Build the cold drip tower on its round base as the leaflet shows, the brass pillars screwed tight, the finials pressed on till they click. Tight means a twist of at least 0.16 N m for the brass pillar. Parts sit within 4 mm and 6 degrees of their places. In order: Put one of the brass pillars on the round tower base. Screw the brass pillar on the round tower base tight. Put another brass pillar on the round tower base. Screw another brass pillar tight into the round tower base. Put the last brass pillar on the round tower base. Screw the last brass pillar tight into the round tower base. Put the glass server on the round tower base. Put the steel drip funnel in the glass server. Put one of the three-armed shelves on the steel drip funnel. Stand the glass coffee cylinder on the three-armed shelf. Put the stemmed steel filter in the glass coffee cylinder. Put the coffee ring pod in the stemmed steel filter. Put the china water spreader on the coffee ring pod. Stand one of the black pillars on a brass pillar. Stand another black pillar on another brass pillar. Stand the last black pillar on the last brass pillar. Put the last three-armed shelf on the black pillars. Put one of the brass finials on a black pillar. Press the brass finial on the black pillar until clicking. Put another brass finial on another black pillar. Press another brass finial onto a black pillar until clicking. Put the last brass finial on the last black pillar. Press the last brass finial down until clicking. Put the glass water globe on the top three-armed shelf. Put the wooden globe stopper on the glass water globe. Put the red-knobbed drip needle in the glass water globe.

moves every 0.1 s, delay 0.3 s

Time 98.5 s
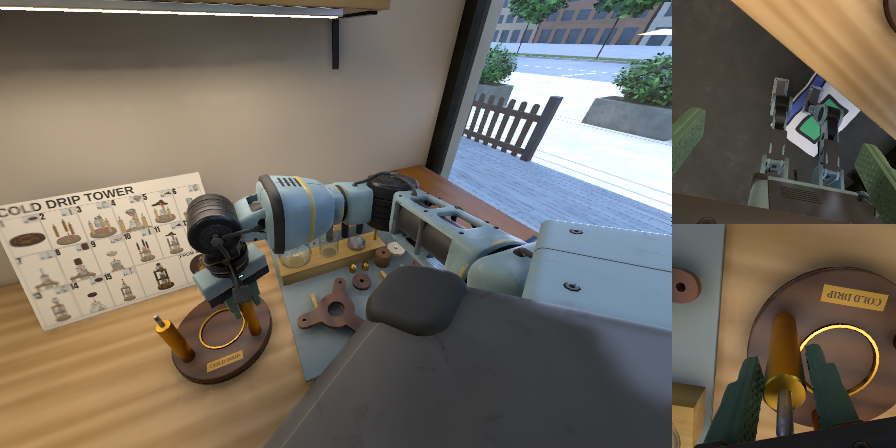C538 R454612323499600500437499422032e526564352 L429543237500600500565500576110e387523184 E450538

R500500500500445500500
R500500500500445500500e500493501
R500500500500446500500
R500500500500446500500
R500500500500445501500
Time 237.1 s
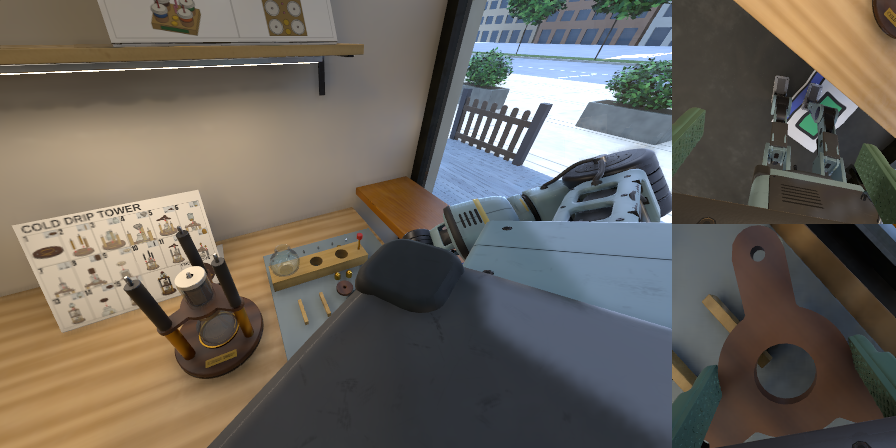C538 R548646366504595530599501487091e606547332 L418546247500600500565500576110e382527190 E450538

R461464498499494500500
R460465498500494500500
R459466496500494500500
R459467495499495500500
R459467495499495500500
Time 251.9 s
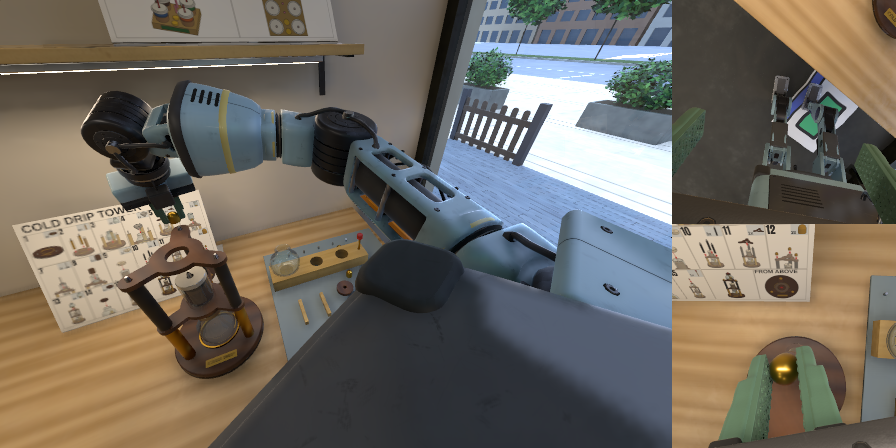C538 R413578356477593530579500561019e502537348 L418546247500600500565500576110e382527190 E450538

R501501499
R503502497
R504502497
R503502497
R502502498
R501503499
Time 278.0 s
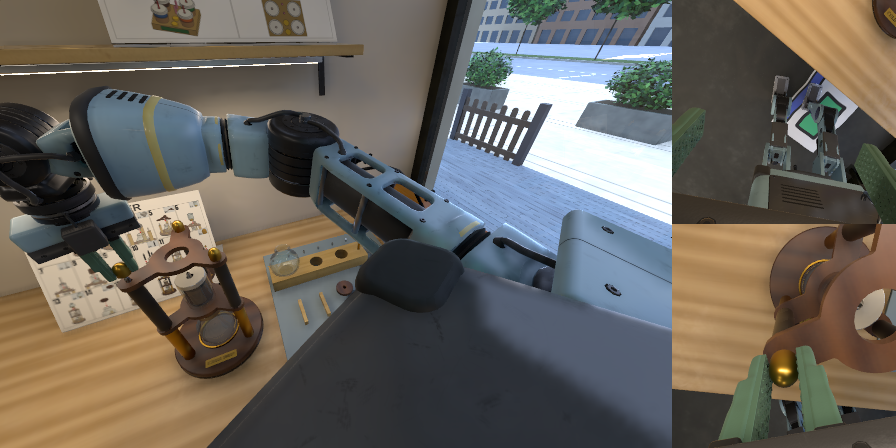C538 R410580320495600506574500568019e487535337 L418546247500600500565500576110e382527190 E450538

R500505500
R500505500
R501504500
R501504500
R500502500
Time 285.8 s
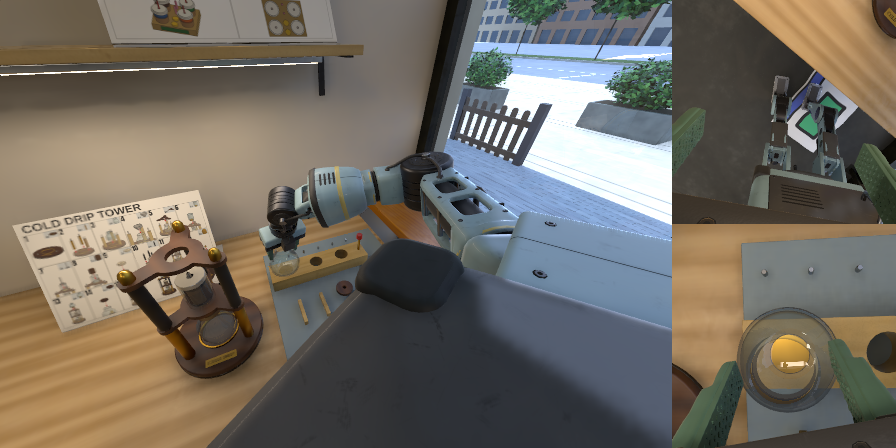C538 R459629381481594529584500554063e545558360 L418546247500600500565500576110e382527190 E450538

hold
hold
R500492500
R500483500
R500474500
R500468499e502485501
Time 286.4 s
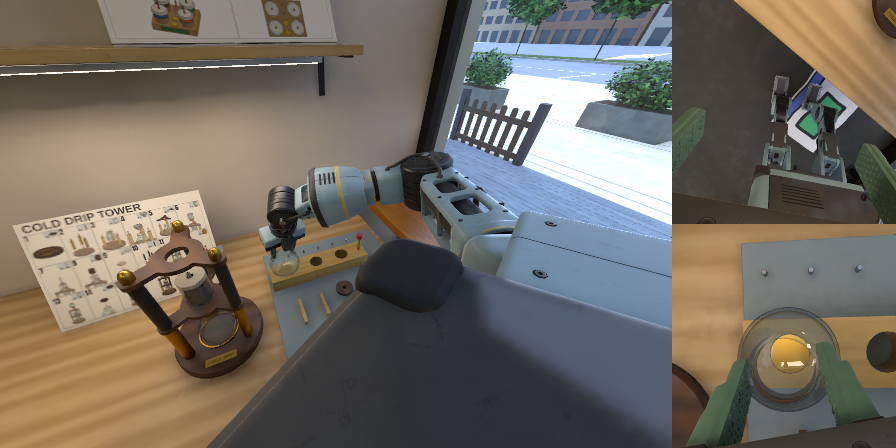C538 R460629381482594529584500554047e545558360 L418546247500600500565500576110e382527190 E450538

R497459497e501481501
R495452494500499500500
R493449491500498500500
R490448488500498500500
R488449486500498500500
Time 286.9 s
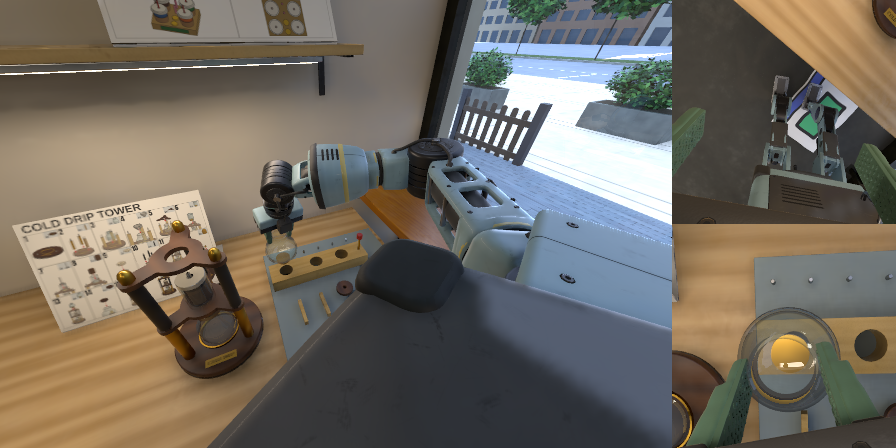C538 R459611380481594529584500554047e546551360 L418546247500600500565500576110e382527190 E450538

R486449484500498500500
R485450482500498500500
R483451480500498500500e480476495
R482453478500498500500e478475494
R480455476501498500500e475476492
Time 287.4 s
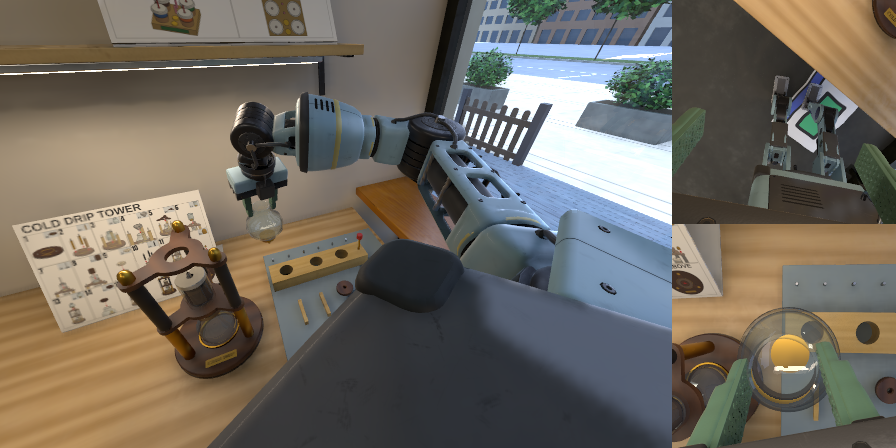C538 R453583373480594528582500557047e541541360 L418546247500600500565500576110e382527190 E450538

R477460473501498500500e471480491
R474462470500498501500e470478488
R472473465500498500500
R469481462500498500500
R468495461500498500500
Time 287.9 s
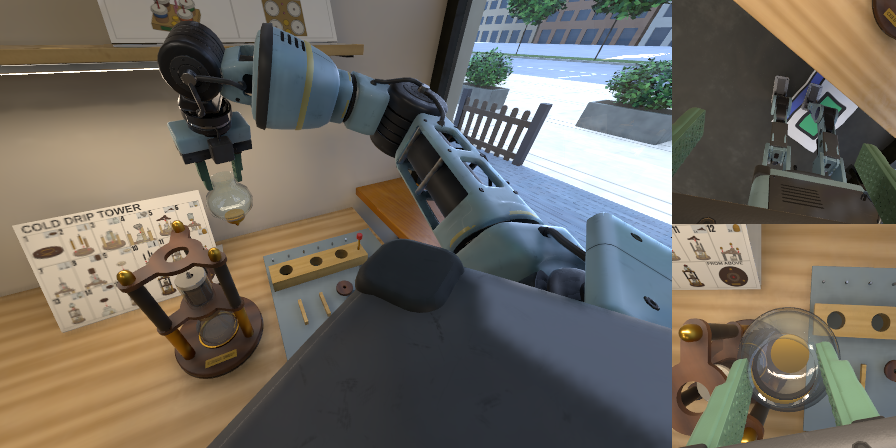C538 R441558360479594528580500560047e528529356 L418546247500600500565500576110e382527190 E450538

R470505463
R477509472
R484507481
R493503491
R498501497
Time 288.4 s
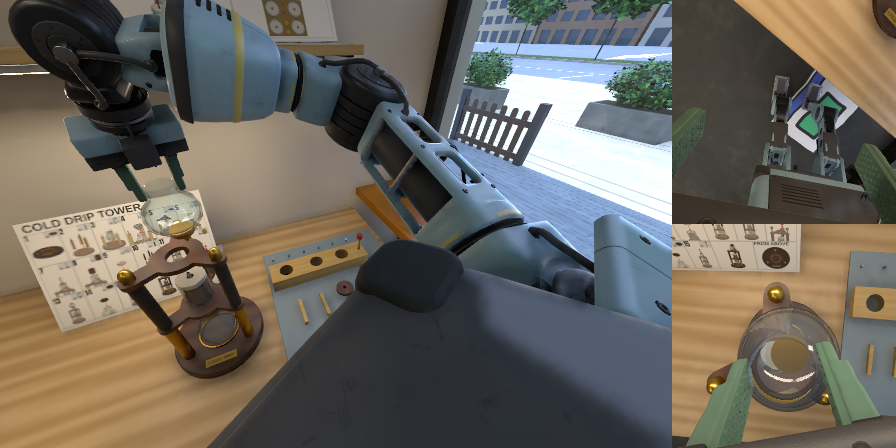C538 R425554339479594527578500563047e510522348 L418546247500600499565500576110e382527190 E450538

hold
R500500500500499500500
hold
hold
hold
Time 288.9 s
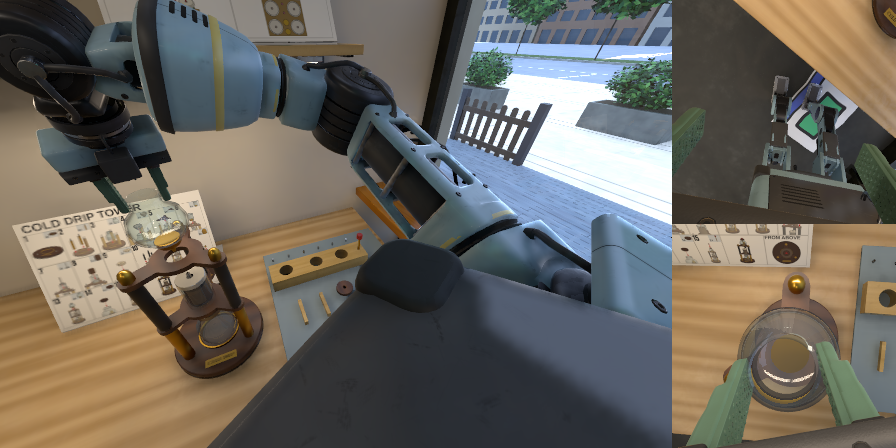C538 R422555336478594527578500563047e505522345 L418546247500600500565500576110e382527190 E450538

R502501500
R502503500
R501503500
R500503500
R500503500
R500504500
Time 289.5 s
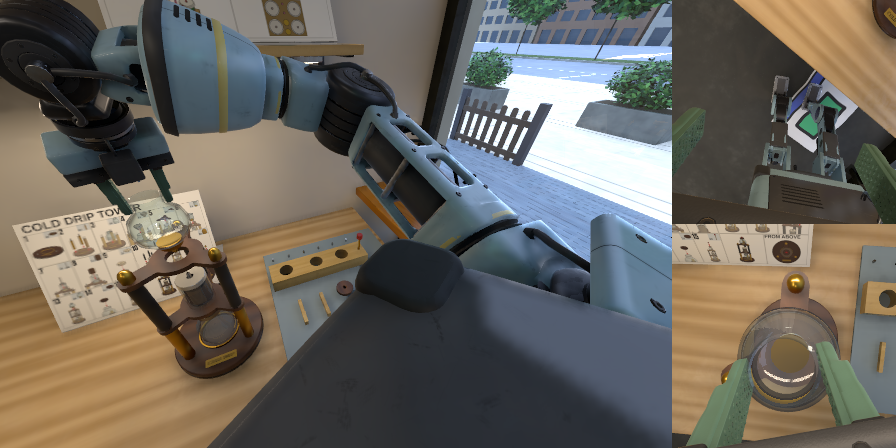C538 R422556336478594527577500563047e505523346 L418546247500600500565500576110e382527190 E450538

R500504500
R501504500
R501504499
R500505499
R500505500
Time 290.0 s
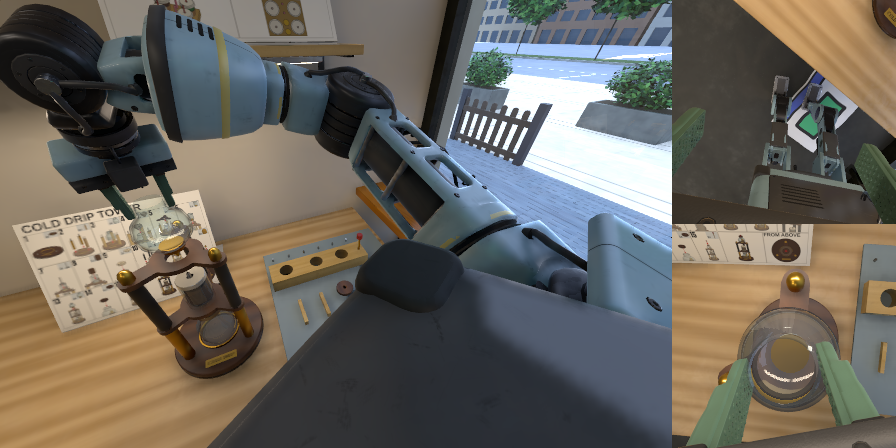C538 R422559336478594527577500563047e505524346 L418546247500600500565500576110e382527190 E450538

R500504500
R500504500
R500505500
R500505500
R500504500
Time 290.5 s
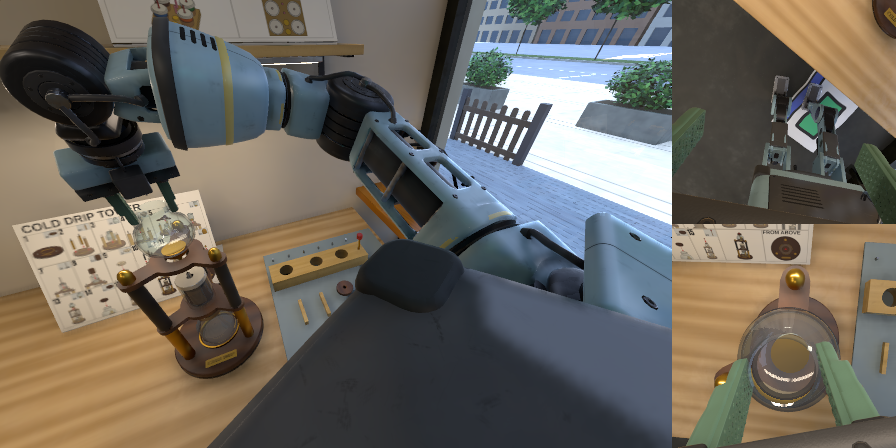C538 R422561336478594527577500563047e506525347 L418546247500600500565500576110e382527190 E450538

R500504500
R500504500
R500503500
R500502500
hold
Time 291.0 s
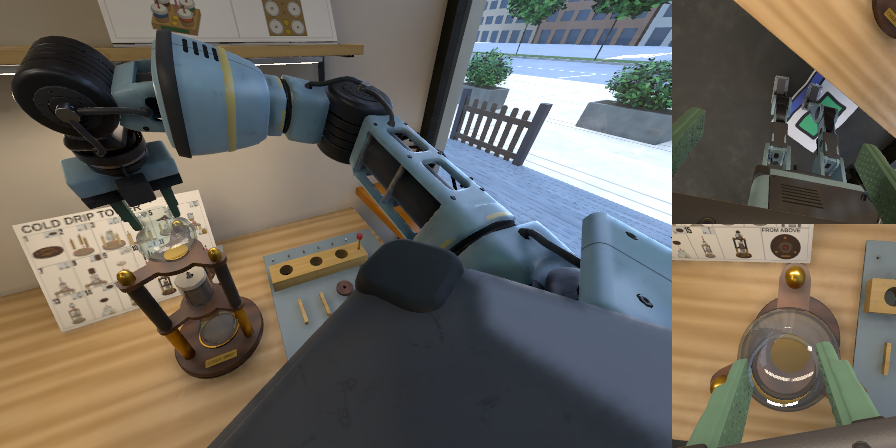C538 R422564336478594527577500563047e506527347 L418546247500600500565500576110e382527190 E450538

hold
R501500500
hold
R500500500500500500514
hold
hold
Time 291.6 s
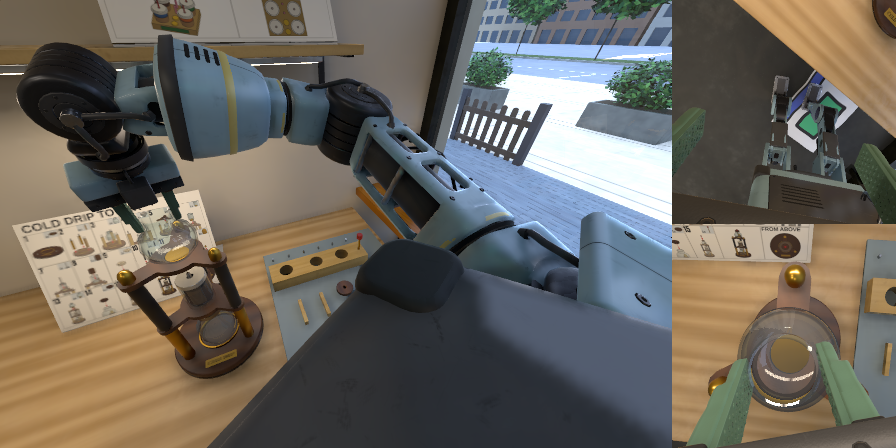C538 R422565336478594527577500563047e506527348 L418546247500600500565500576110e382527190 E450538

hold
R500499500
R500490500
R501479500
R507473501499501500500
R514473504
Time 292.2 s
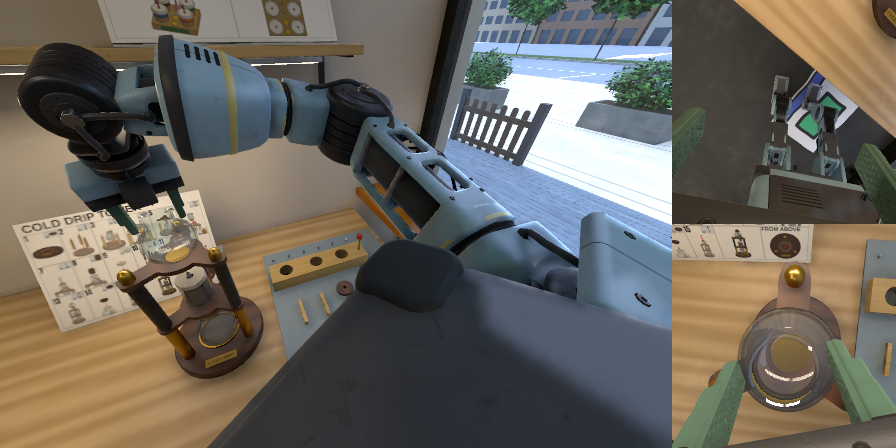C538 R422565336478594527577500563061e506527348 L418546247500600500565500576110e382527190 E450538

R523478508500501500500
R530485511500502500506e527492509
R536496513500503500500
R540506514501503500500
R541518514501503500500
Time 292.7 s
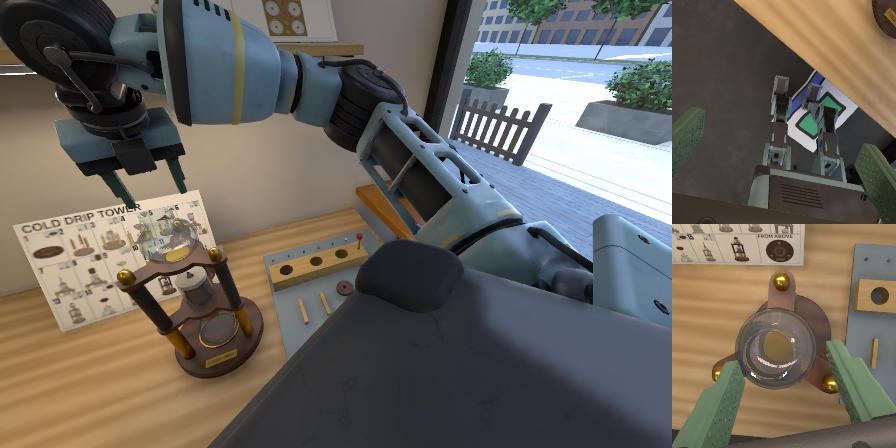C538 R428553338478594526578501562061e510522348 L418546247500600500565500576110e382527190 E450538

R541526514500503500500
R539532513500504500500
R536536512500504500500
R533539511500503500500
R530541511500503500500
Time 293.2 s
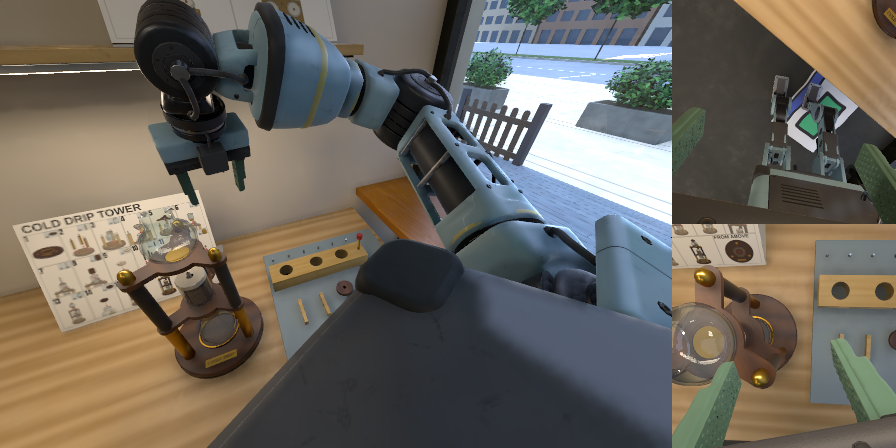C538 R450558345479594528582501558067e531526356 L418546247500600500565500576110e382527190 E450538

R529542510500503500500e533518501
R528543509500503500500
R527544509500504500500
R526544509500504500500
R525545508500503500500
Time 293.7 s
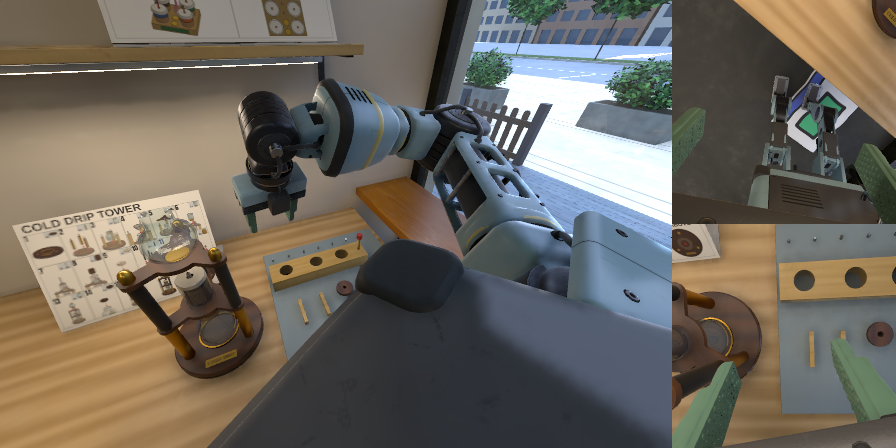C538 R468580351480593530585501553067e552538359 L418546247500600500565500576110e382527190 E450538

R525546507500503500500
R525545507501504500500
R525545507501504500500
R526544507500503500500
R527544507500503500500
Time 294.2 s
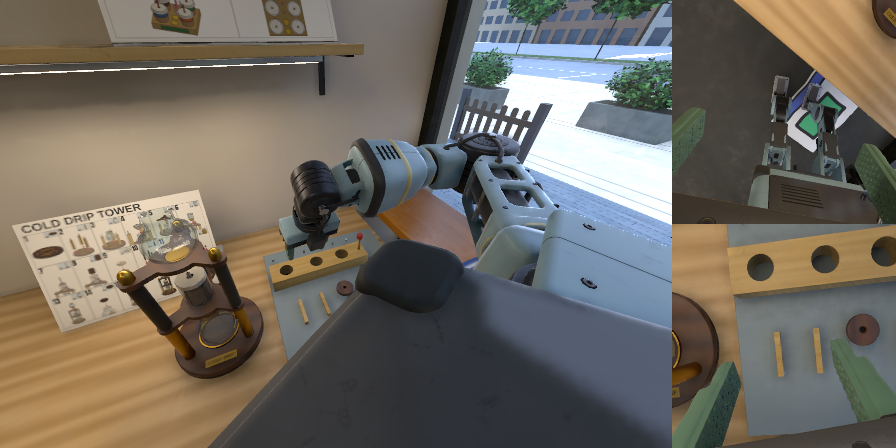C538 R482605356482593531588501547067e567549356 L418546247500600500565500576110e382527190 E450538

R528544506500503500500
R527543506500503500500
R526541505501503500500
R524539505501503500500
R518530503
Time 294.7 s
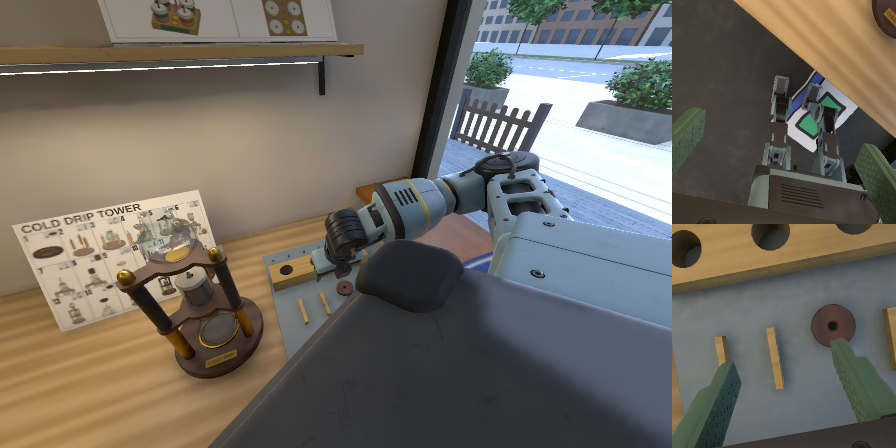C538 R497630359485593533591501541067e579555352 L418546247500600500565500576110e382527190 E450538

R512520502
R506510501
hold
hold
hold
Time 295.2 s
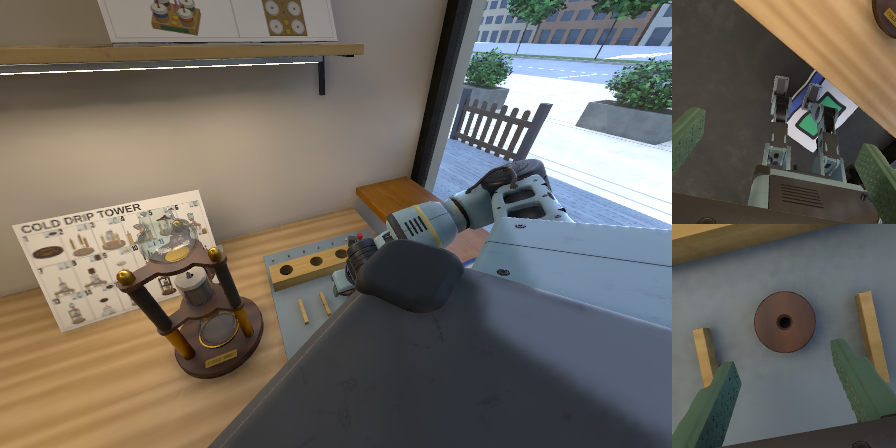C538 R508648361486593534593500538067e583558349 L418546247500600500565500576110e382527190 E450538

R497503508e495498503
R494506515e491499505
R492509519
R494512517
R496512511
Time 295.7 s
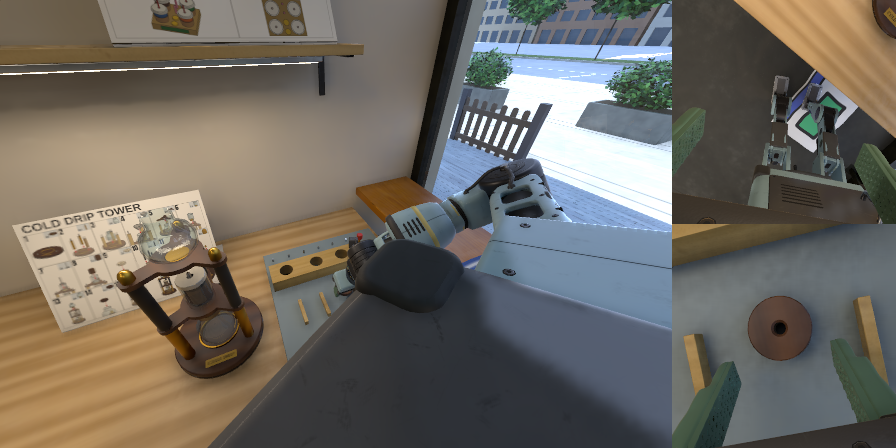C538 R508650364486593534593500538067e582558350 L418546247500600500565500576110e382527190 E450538

R499512504
R500508501
R500504500
hold
hold
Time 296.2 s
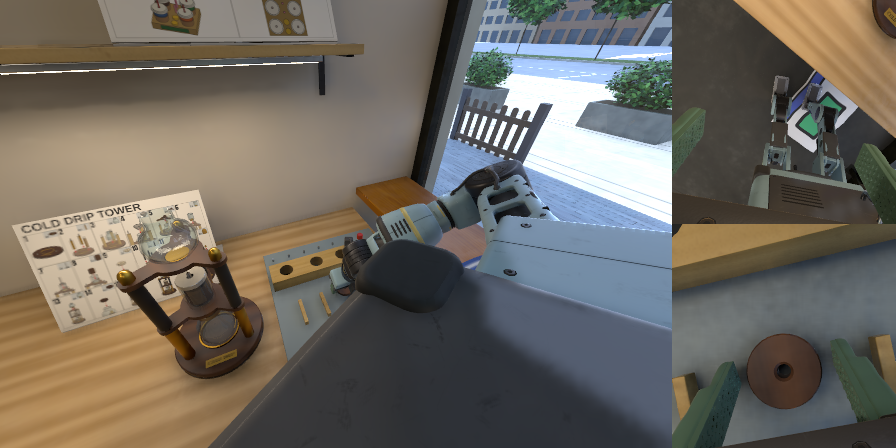C538 R506656370486593534593500538067e577560352 L418546247500600500565500576110e382527190 E450538

R500500500500500500475
hold
hold
hold
hold
hold
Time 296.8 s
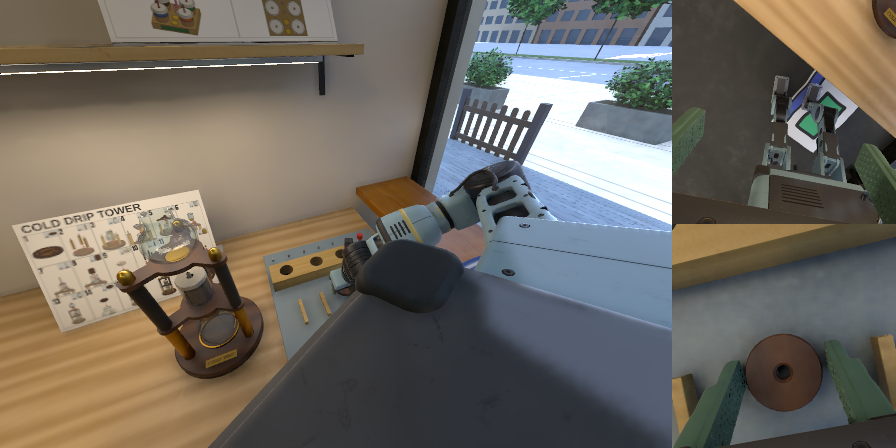C538 R506656370486593534593500538051e577560352 L418546247500600500565500576110e382527190 E450538

R500498500
R499493499
R497480498500499500500
R494467497
R490457495500498500500
R485452493500497500500
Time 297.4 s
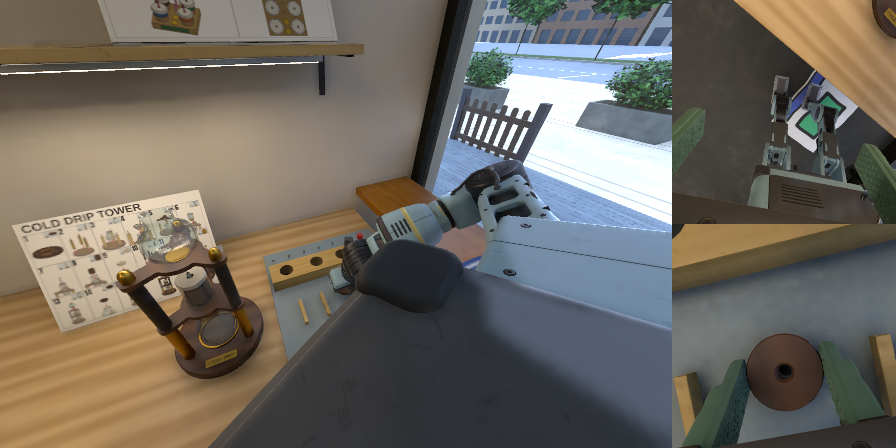C538 R506654369486593534592500538051e578560352 L418546247500600500565500576110e382527190 E450538

R482450491500496500500
R480451490500496500500
R478452490500497500500
R476453489500497500500e484487508
R475453489500496500500
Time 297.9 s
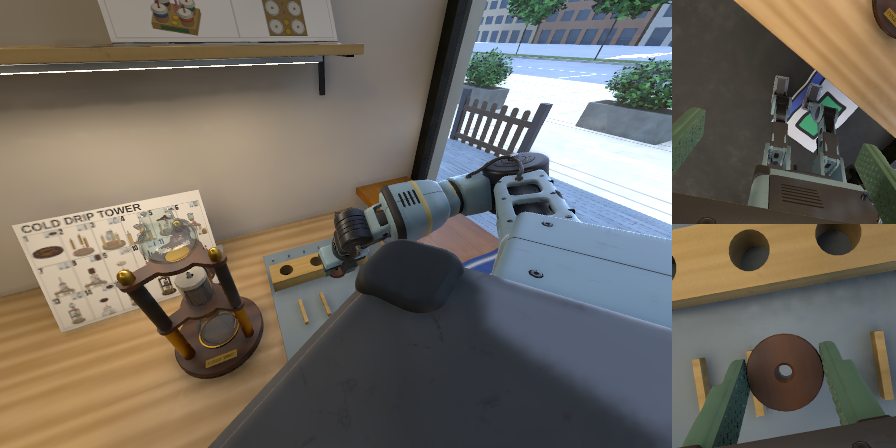C538 R498629366483593533590501543051e581555351 L418546247500600500565500576110e382527190 E450538

R474453489500496499500
R473455488500497499500
R472456487500497500500
R470456486500496500500
R469457487500496500500
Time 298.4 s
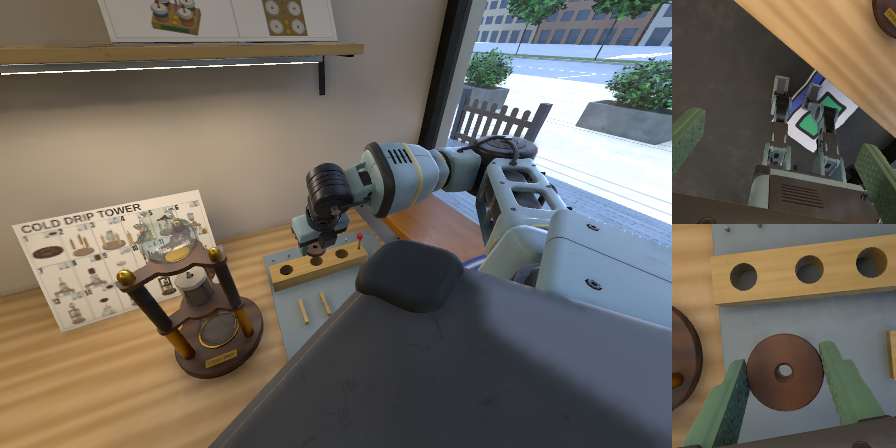C538 R485602360482593532587500549051e572548355 L418546247500600500565500576110e382527190 E450538

R468459486500497500500
R467460486500497500500e463477501
R465461485501496501500
R464462484501496501500
R462466484500497500500
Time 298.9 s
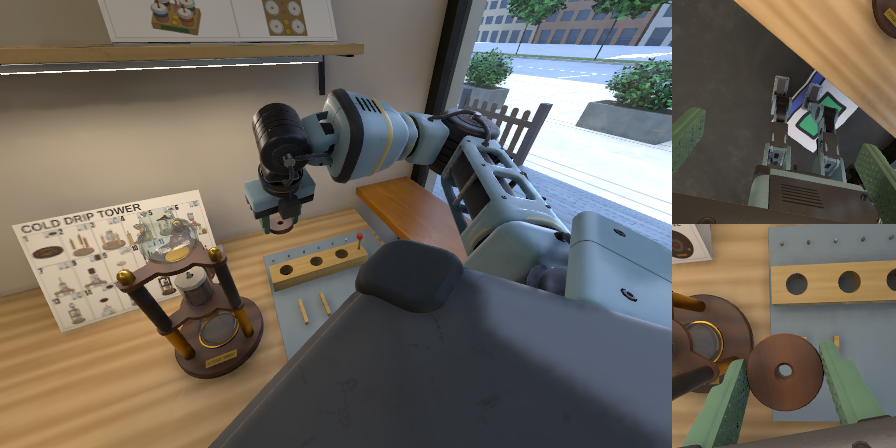C538 R468579352480593531584500554051e554539359 L418546247500600499565500576110e382527190 E450538

R459467484500497500500
R457474483500496500500
R455481483500496501500
R454492484500497501500
R455500486500498500500e460493483
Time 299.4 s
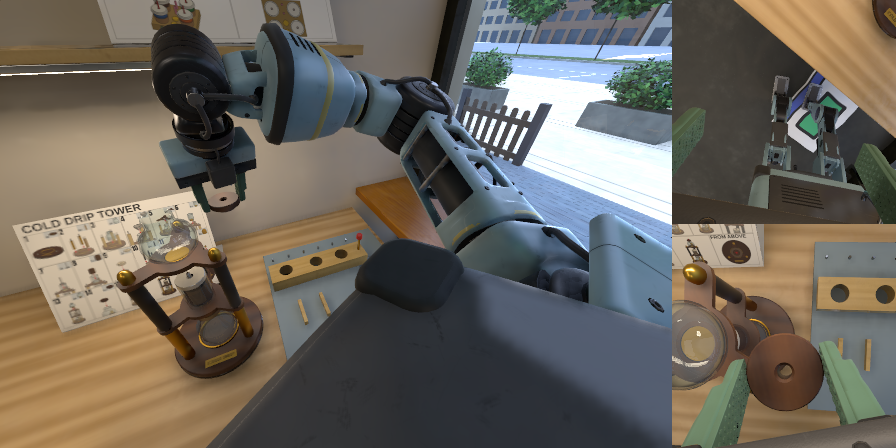C538 R446560344478593530580500560051e531528356 L418546247500600499565500576110e382527190 E450538

R464504490
R476504494501499501500
R489502497
hold
hold
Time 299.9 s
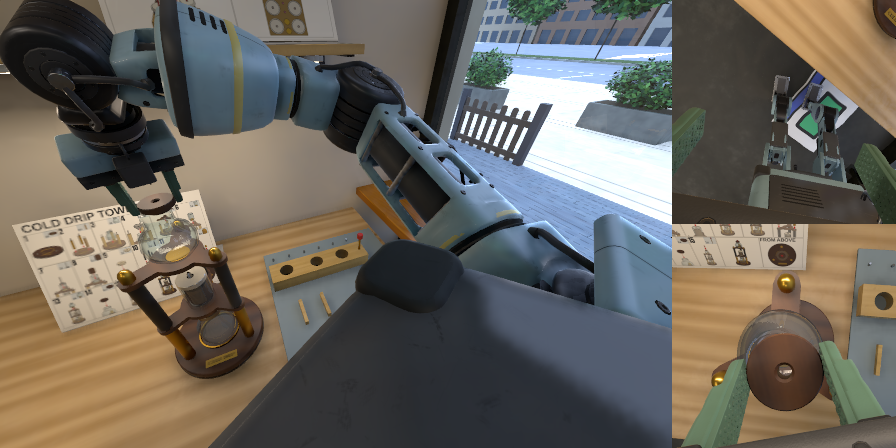C538 R424557336477593529578500563051e509523347 L418546246500600499565500576110e382527190 E450538

hold
R499501500
R499502501
R500504502499500499500
R501505502
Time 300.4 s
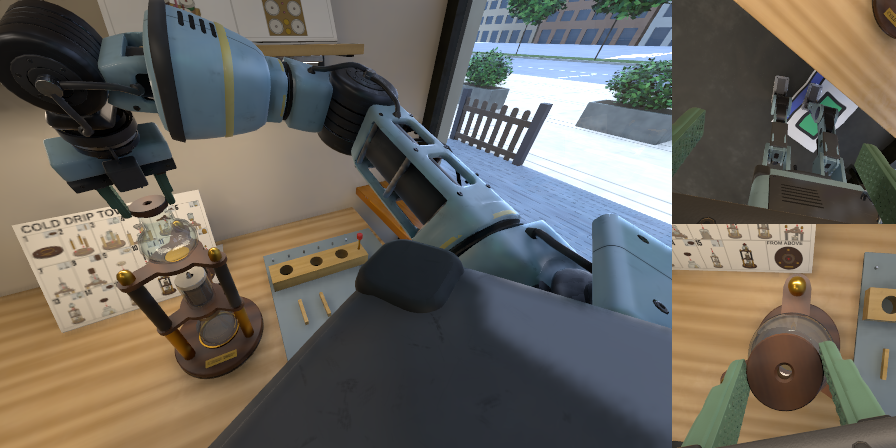C538 R422557336476592529577500563051e506523346 L418546247500600500565500576110e382527190 E450538

R500504501
R500504501
R500504500
R500504500
R500505500
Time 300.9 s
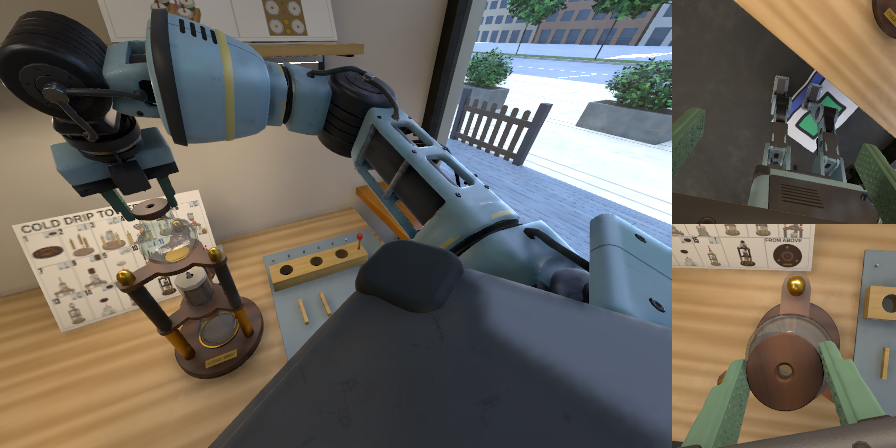C538 R422559336476593529577500563051e506524347 L418546247500600500565500576110e382527190 E450538

R500505500
R500503500
R500502500
hold
hold
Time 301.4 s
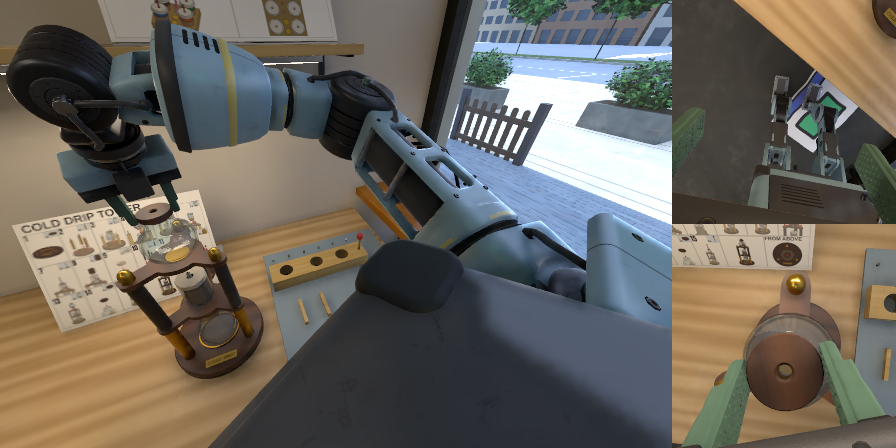C538 R422562336476593529577500563051e506525347 L418546247500600500565500576110e382527190 E450538

R500501500500500500514
R499499500
R499490500
R501482500
R506475504500501500500
R513472508
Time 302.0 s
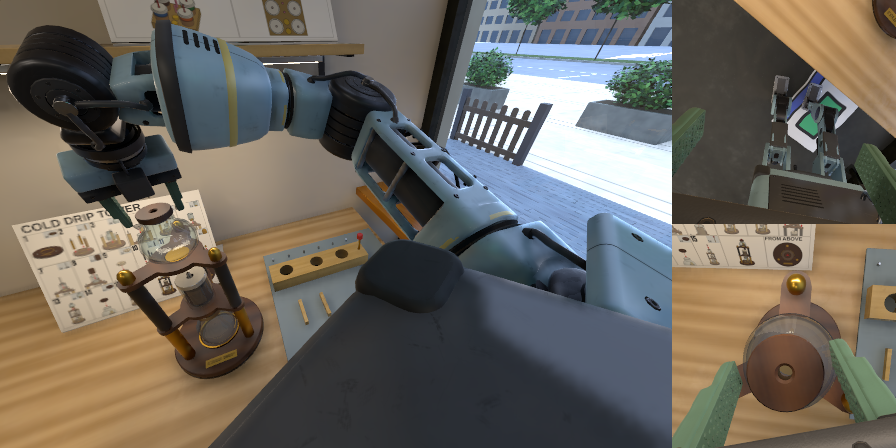C538 R422561336476593529577500563065e506525347 L418546246500600500565500576110e382527190 E450538

R521476514500502500500
R528483518500503500470
R535492523500504499500
R540502525500505499500
R542513526499505499500
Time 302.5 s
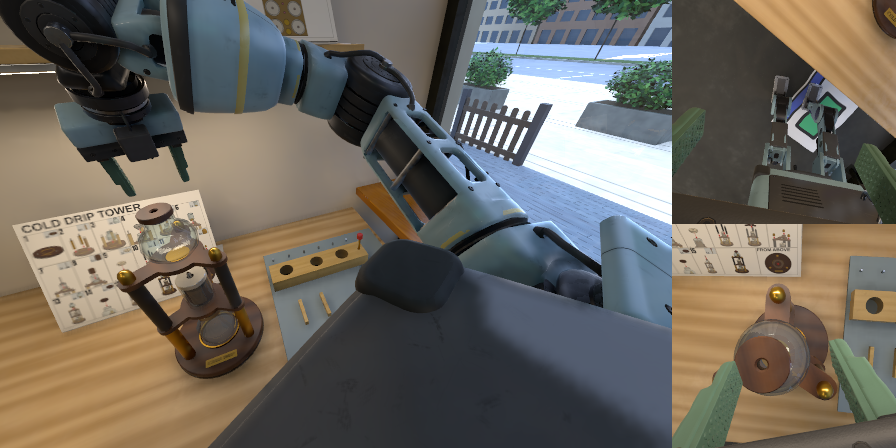C538 R429548341477593529579500561065e511520347 L418546247500600500565500576110e382527190 E450538

R541520526499504500500
R539525526500504500500e543515511
R538528525500505499500
R537531523499505499500
R536534522499505499500
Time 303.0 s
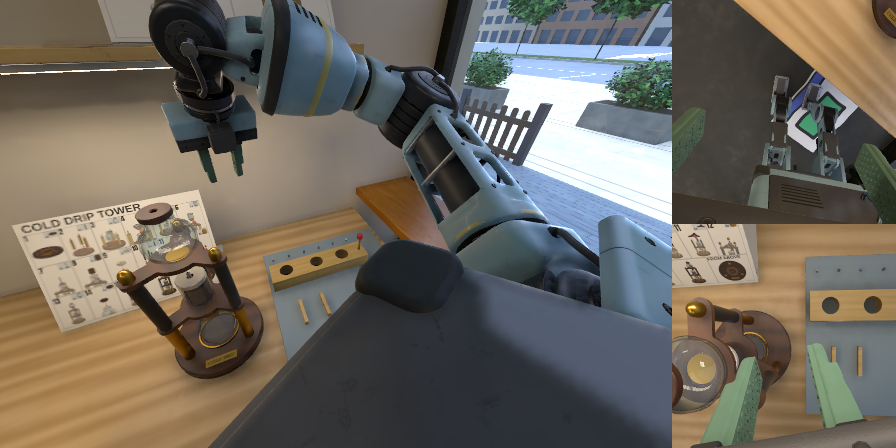C538 R451553355479593530584501555035e531525355 L418546247500600500565500576110e382527190 E450538

R535534522500505500500
R534535521500505500500
R533536521500505500500
R533537520500504499500
R533537520499504499500
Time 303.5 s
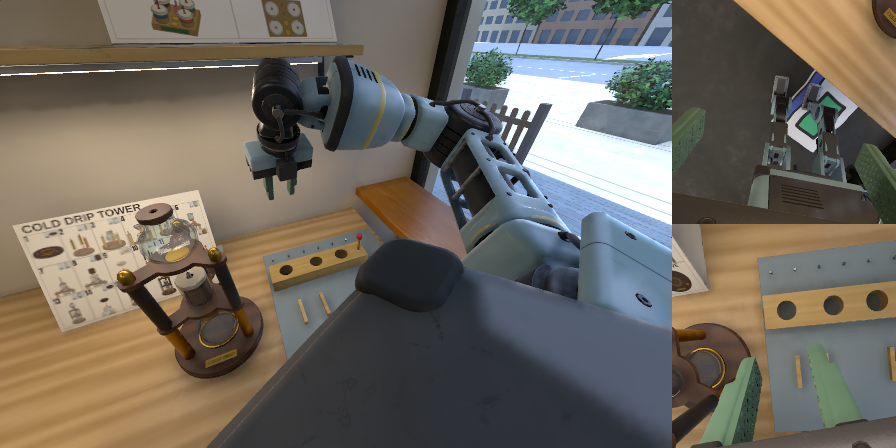C538 R471572368483593532588500547035e553536358 L418546247500600500565500576110e382527190 E450538

R533537520499505500500
R533537520500505500500
R533537520500505500500
R533537520500505500500
R533536521500505500500
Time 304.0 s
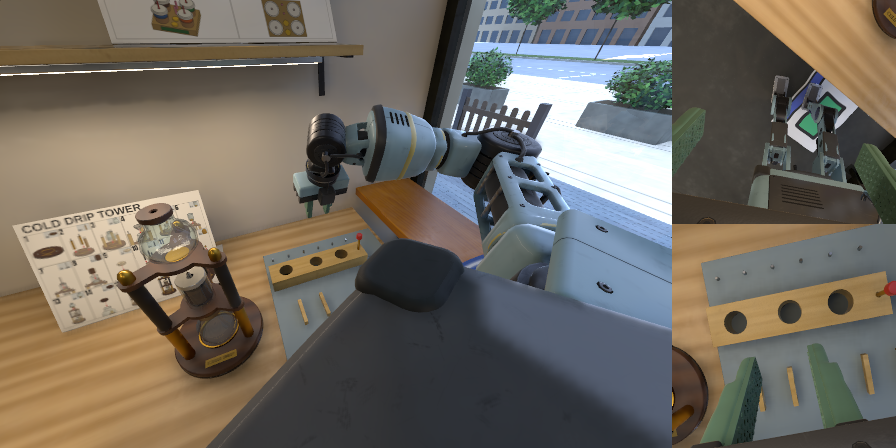C538 R489592379486594532592500539035e572546355 L418546247500600500565500576110e382527190 E450538

R534535521500504500500
R534535520500504500500
R533534519500504500500
R530532518500503500500
R523524514500502500500
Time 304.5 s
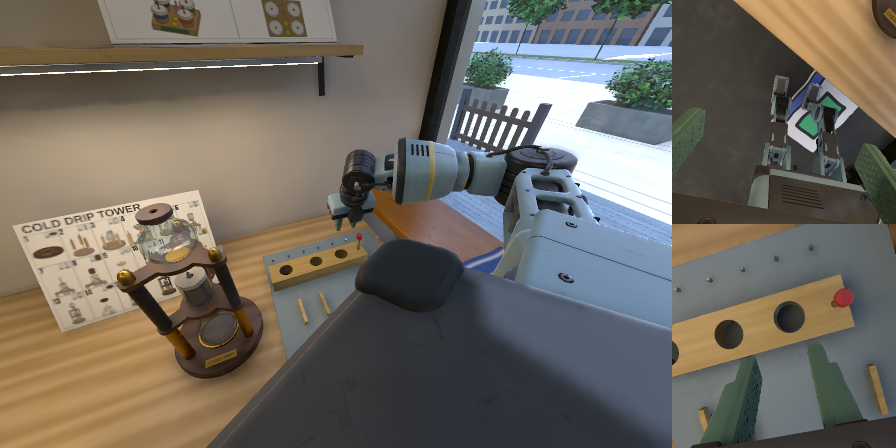C538 R508613390489594533595500531035e586551348 L418546247500600500565500576110e382527190 E450538

R516516509
R508508504
hold
hold
hold
